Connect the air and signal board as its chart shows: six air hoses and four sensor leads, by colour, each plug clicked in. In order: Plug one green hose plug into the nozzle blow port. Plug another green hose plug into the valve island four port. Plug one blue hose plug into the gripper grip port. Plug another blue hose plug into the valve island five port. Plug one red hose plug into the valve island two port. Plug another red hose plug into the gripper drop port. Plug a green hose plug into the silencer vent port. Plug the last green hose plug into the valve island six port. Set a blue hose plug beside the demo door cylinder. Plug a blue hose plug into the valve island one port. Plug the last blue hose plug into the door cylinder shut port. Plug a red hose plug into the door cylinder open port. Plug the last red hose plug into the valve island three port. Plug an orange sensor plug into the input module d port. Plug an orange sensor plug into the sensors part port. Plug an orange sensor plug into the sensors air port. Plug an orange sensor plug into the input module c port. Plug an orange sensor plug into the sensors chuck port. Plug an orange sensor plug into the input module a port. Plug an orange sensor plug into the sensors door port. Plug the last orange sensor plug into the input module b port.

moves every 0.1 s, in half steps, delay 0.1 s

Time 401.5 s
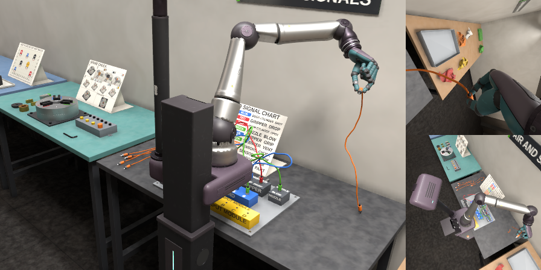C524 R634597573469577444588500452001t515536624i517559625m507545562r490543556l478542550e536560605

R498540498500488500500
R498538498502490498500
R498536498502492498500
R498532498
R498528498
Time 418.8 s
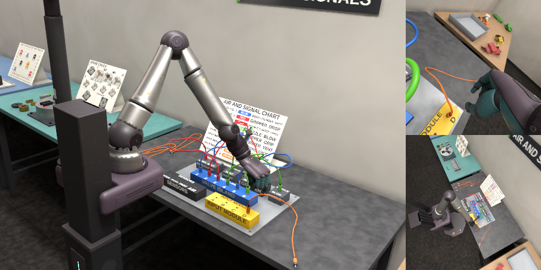C524 R553687558504600506584500446012t515527625i515567626m506543574r490540566l479539559e476567590

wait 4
R497502496
hold
hold
hold
B500499500
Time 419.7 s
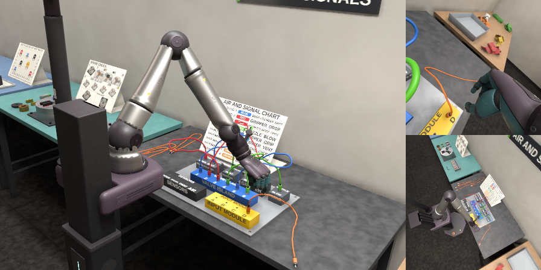C524 R553688558504600506584500446012t515527625i515567626m506543574r490540566l479539559e476567590

B496493500
B488481501
B480468502
B474458502
B470453502
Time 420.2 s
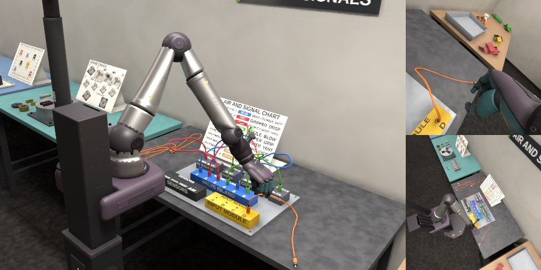C524 R555688548504600506584500446012t515527625i515567626m506543574r490540566l479539559e479567582

B470452502
B472456502
B477464502
B484475501
B492488500
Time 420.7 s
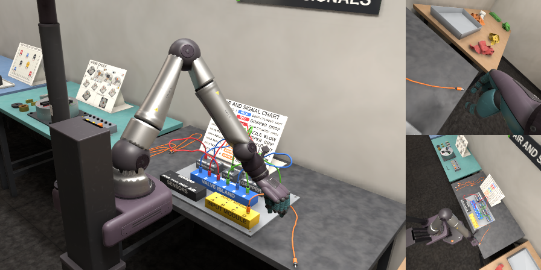C524 R563688521503600506585500447012t515527625i515567626m506543574r490540566l479539559e486567555

hold
hold
hold
hold
hold
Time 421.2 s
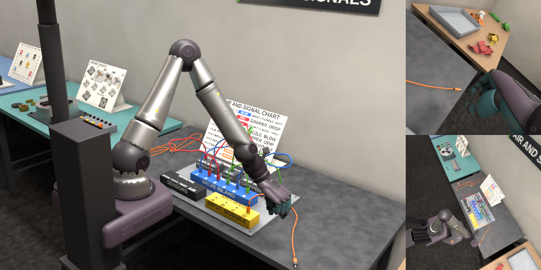C524 R563688521504600506585500447012t515527625i515567626m506543574r490540566l479539559e486567551

hold
hold
R504498499494498503500
R510498498489494506500
R518498497479488511500
